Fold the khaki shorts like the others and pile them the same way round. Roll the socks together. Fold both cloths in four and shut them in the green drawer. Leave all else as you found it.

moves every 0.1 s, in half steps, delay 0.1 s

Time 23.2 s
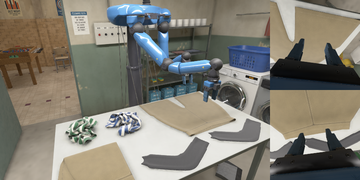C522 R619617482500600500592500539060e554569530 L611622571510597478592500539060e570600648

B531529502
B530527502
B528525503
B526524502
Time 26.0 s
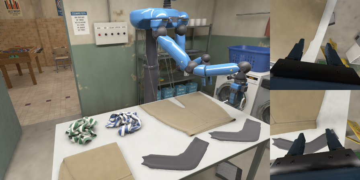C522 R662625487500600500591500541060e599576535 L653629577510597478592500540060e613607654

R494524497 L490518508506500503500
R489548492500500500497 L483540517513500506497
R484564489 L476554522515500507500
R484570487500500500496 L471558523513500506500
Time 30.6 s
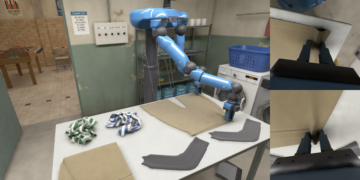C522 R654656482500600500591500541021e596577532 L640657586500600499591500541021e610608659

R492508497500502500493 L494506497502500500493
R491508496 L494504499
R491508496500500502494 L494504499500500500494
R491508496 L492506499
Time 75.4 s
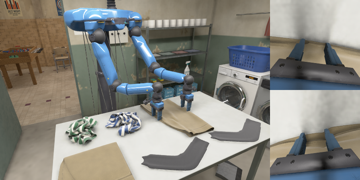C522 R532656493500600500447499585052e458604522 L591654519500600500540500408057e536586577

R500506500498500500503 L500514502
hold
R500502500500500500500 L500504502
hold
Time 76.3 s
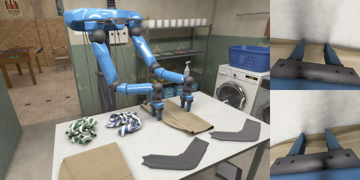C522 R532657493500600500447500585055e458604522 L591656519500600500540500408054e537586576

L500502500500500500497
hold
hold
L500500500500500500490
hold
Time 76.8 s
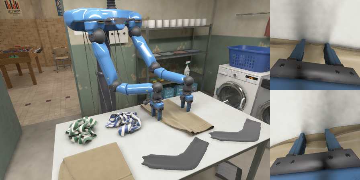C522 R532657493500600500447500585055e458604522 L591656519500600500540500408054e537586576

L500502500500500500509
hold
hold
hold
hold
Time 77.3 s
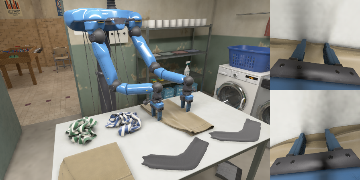C522 R532657493500600500447500585055e458604522 L591656519500600500540500408056e537586577

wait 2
R500502500500500500493 L500500500500500500493
hold
L500502500
R500502500500500500504
hold
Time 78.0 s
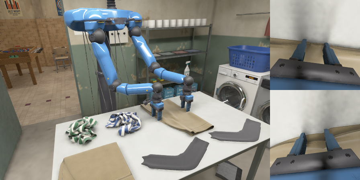C522 R532657493500600500447500585048e458604522 L591656519500600500540500408049e536586577

hold
R500502502500500500493 L500502500500500500493
hold
R500502500
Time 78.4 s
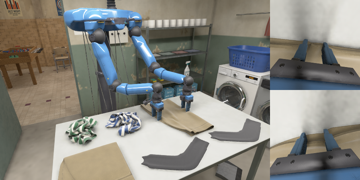C522 R532657493500600500447500585049e458604522 L591656519500600500540499408042e536586577

hold
hold
hold
R500502500500500500493 L500500500502500500493
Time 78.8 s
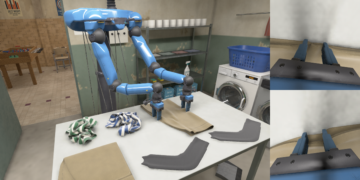C522 R532657493500600500447500585042e458604522 L591656519500600499540499408042e536586577

hold
L500502500
hold
hold
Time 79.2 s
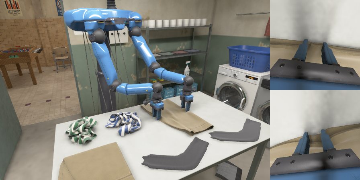C522 R532657493500600500447500585035e458604522 L591656519500600500540500408036e537586576

hold
R498502500500500502493 L500502500500500500492
hold
R500502500500500500493
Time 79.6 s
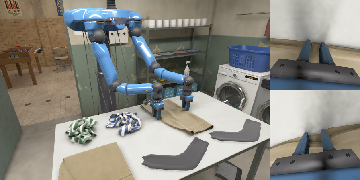C522 R532657493500600500447500585035e458604522 L591656519500600500540500408028e537586576

hold
hold
hold
R500502500500500500492 L502502500500500500492
hold
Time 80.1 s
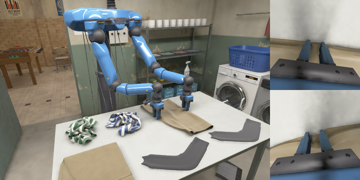C522 R532657493500600500447500585028e458604522 L591656519500600500540500408028e537586576

hold
hold
L500502500500500500504
L500502502500500500497
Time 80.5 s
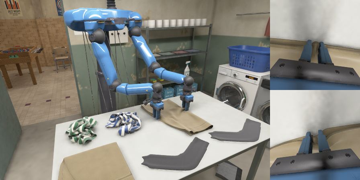C522 R532657493501600500447500585020e458604522 L591656519500600500540500408022e537586576

R500502500500500502493 L500502502500500500492
hold
hold
hold
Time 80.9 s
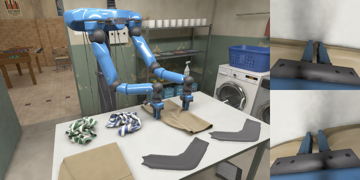C522 R532657493500600500447500585020e458604522 L591656519500600500540500408015e537586577

hold
hold
R500502500500500500494 L502504500500500500494
hold
hold
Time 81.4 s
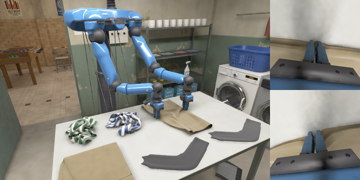C522 R532657493500600500447500585010e458604522 L591656519500600500540500408010e537586577

R498502500500500500495 L500504500500500500495
R498502500500500500495 L500504500500500500495
hold
hold
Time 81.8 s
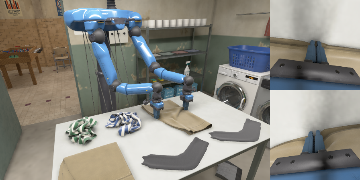C522 R532657493501600500447501585008e458604522 L591655519500600500540500408007e537586577

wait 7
R500482498500504502500 L501486496
R503462494500506502500 L501464494
R505446493500508500500 L503448492
R503440492500508500500 L501440492500500500490
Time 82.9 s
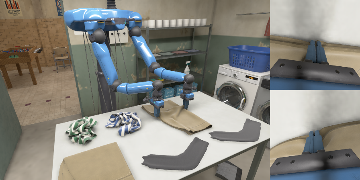C522 R533651492500600500450500587004e459604522 L591650518500600500540500408006e536586576

R503438492496506497500 L501438492496500497500
R503438492491506496500 L504438491491500494500
R504436491487506496500 L504438489487500494500
R506434489485504493500 L504436489485500493500
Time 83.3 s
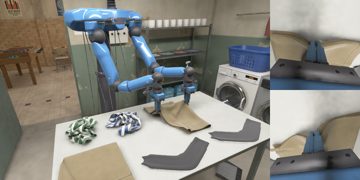C522 R534637490503600495455506589004e461603521 L592637516503600495540494409006e536587577

R506436489483504491500 L504436489483500493500
R506442489483506491500 L504440489483500493500
R504452489483506493500 L504452491483500493500
R504462491485504493500 L504464491485500493500
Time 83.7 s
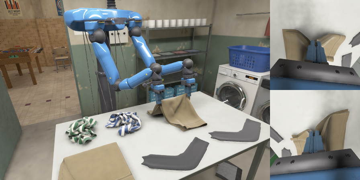C522 R535624488509598482459520589004e462602522 L593623513508598482540480410005e535589579

R501478496491502496500 L501480494491500496500
hold
R500500500
hold
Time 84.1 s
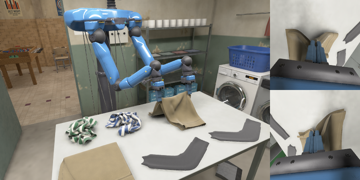C522 R535620487511597476461526588004e463602522 L593620512511597477539474412005e534590580

hold
hold
hold
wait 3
R510484492495496495500 L506484499494494497500
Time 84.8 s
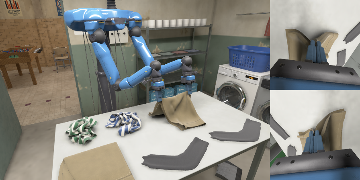C522 R535620487511597476461526588004e463602522 L593620512511597477539474412005e534590580

R519468483491490492500 L513468498489490492500
R524458478489488492500 L515460497490488490500
R529452475489488492500 L517454497489488492500
R531450473489488492500 L521448496489488492500
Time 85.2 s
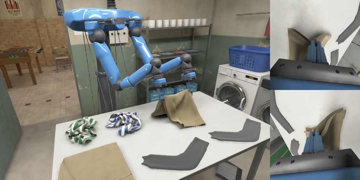C522 R540613483517594471456534583004e465601521 L596613512518594471544466417005e534590581

R536448472490488490500 L521448496490488490500
R536446470490488490500 L521446496490488490500
R536446468487488492500 L521444496487488492500
R538448470487488492500 L521448496487488492500
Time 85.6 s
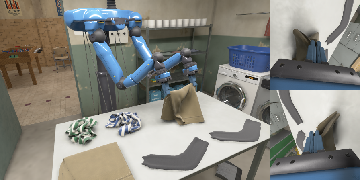C522 R548601476527590466451543576004e472598518 L600601511527590466549457424005e535589580

R537452472490488490500 L521454496490488490500
R540454471488488490500 L521454496490486490500
R542454469488486490500 L519454493488486490500
R544454467488486488500 L519454493486486489500
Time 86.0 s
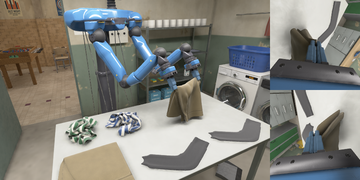C522 R557591469536585461447553566004e478594515 L605591509536585461553447434005e537587579

R547456466486486487500 L521456494486486487500
R549456466486486489500 L521458494488486488500
R548456468488486490500 L521458494488486490500
R546460472488486490500 L519460493486486489500
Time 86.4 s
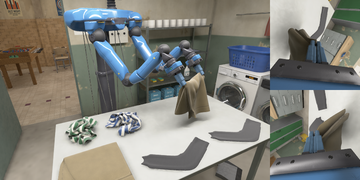C522 R568581462547577458445563555004e484589511 L610581508548577458554436445005e538586577

R541466473486486487500 L519464493486486489500
R532470479486486487500 L515470497488486490500
R523476486488488490500 L511476498488486490500
R512486492493492493500 L504486499
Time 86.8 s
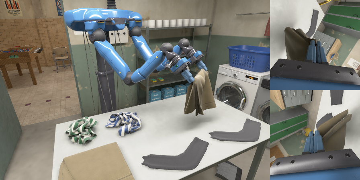C522 R577574456558569456445572542004e487586507 L614574506558569456554428458005e538585576

hold
L500498502500498498500
hold
hold
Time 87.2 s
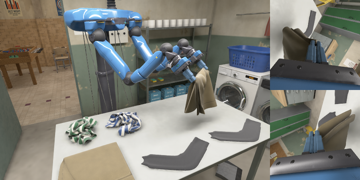C522 R578574455560567457446574539004e487586507 L615573506560567457554426461005e537586576

hold
hold
L498498502
R498498502
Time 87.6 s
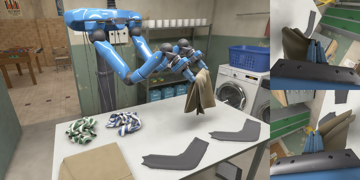C522 R578574455560567457446574539004e487586507 L615573506560567457554426460005e537586576

hold
hold
hold
B500499499
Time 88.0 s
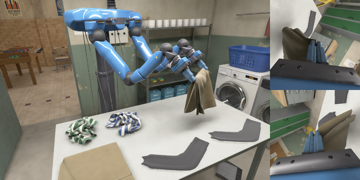C522 R578574456560567457446574539004e487586507 L615573506560567457554426460005e537586576

B497494494
B491486485
R492496497 B485478475
B481470466
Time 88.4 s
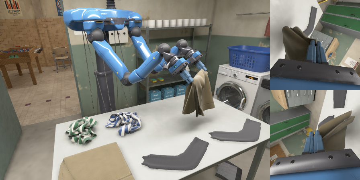C522 R570574450558567454447574541004e482586505 L609574500558567455553426459005e534586573

B477464459
B475461455
B474460455
B475462456
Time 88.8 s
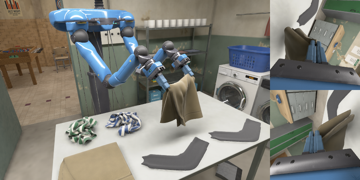C522 R531574428552567447453574548004e455586495 L576573472553567448547426452005e514586556

B477466460
B481471465
B486477473
B491485483
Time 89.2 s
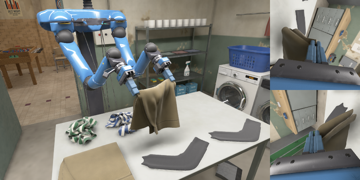C522 R495573414546567442459574553004e425586489 L545573453546567442541426447005e492586542

B496493493
B500497497
B501498497
B500498498
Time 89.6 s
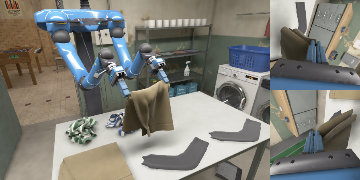C522 R489573411545567441460574554004e418586488 L539573449545567441540426446005e486586539

hold
B500498499
B500497498
B500497498
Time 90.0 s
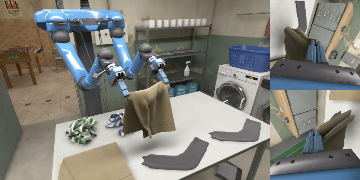C522 R487573410544567440461574554004e417586487 L538573448544567440539426446005e486586538

B500497497
B501496496
B501494495
B500493494
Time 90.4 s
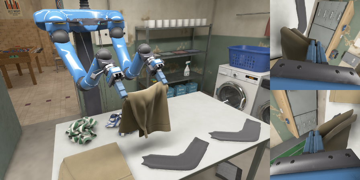C522 R485573409544567440461574554004e415586486 L536574445544567440539426446005e484586536

B500493494
B500493493
B500492492
B501491492
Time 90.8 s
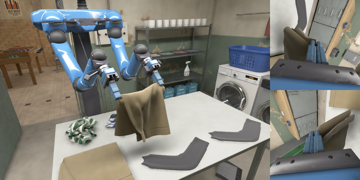C522 R478573405542567439462574555004e410586484 L530573440543567439538426445005e481586532

L500498502 B501491492
B500490492
B500490491
B501490491
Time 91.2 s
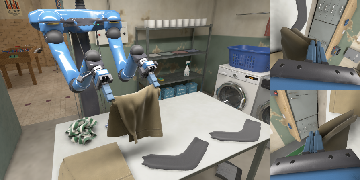C522 R471574400541567438463574556004e405586481 L523574434541567438537426444005e476586528

B501490491
B500489491
B500489490
B501490490
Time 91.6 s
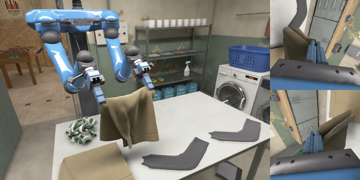C522 R462573395539567437465574557004e398586478 L516574428539567437535426443005e471586523

B501490491
B500490491
B500490491
B501491492
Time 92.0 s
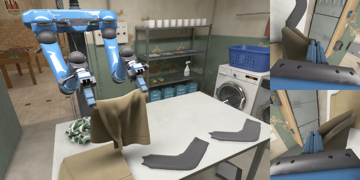C522 R453574391537567436467574558004e392586475 L507574422537567436533426442005e466586518

B501491492
B500492492
B500492493
B500493494
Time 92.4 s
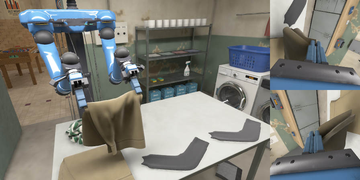C522 R445574387535567435468574559004e386586473 L501574417536567435532426441005e462586514

B500494495
B500494495
B501495496
B501496497
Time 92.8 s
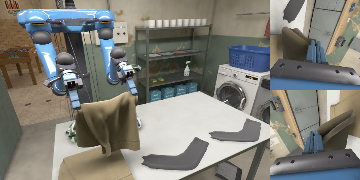C522 R440573385534567434469574559004e382586472 L496573414535567434531426441005e458586511

B500497497
hold
B500499499
hold
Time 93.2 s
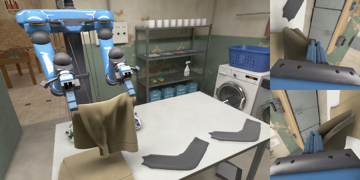C522 R438574384534567434470574560004e380586471 L494574412534567434530426440005e457586510

hold
hold
hold
hold
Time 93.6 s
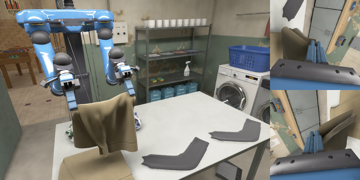C522 R438573384534567434470574560004e380586471 L494573412534567434530426440005e456586510

hold
hold
hold
hold
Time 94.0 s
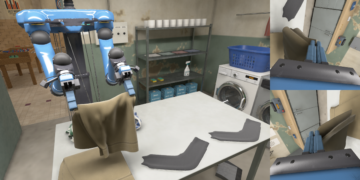C522 R438573384534567434470574560004e380586471 L494573412534567434530426440005e456586510

hold
hold
hold
hold
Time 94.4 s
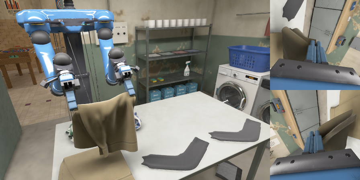C522 R438573384534567434470574560004e380586471 L494573412534567434530426440005e456586510

hold
hold
hold
hold
hold
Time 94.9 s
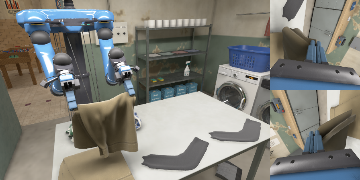C522 R438573384534567434470574560004e380586471 L494573412534567434530426440005e456586510

hold
R499500484498502500500 L499500482498500500500
R496502463494502497500 L499502461494502497500
R495504446494502497500 L498504445
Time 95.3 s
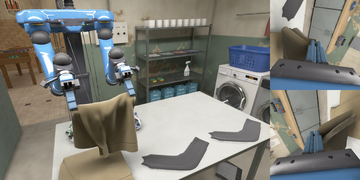C522 R438574383533567433470575560004e380585470 L494574411534567434530425441005e456585509

R495506438494502497500 L497506435494502497500
R494504432494502497500 L499504427492504497500
R495504428494502497500 L498504422492504497500
R495504426494502497500 L498504420492502497500
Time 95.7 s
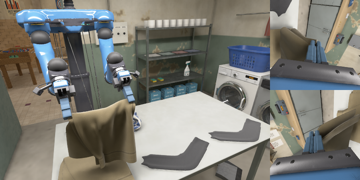C522 R437575369534563430472577557004e379582465 L494575396534563431527423443005e456580503

R495506428494502497500 L498506420494502497500
R494508430492502497500 L497506424494502497500
R494508432492502497500 L497506428492502497500
R494508440494504497500 L497508437492502497500
